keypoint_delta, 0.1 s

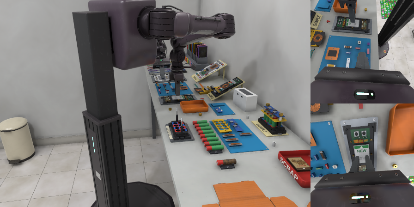R 107 494 1316, -1 100 -1, 11 0 -99, 18. L 33 458 1506, 7 73 -68, -99 0 -10, 0. Base. Camera 1391, -1 39 92, 100 3 0

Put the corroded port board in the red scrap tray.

R466501497501499495500499504 L500500500 B500500500
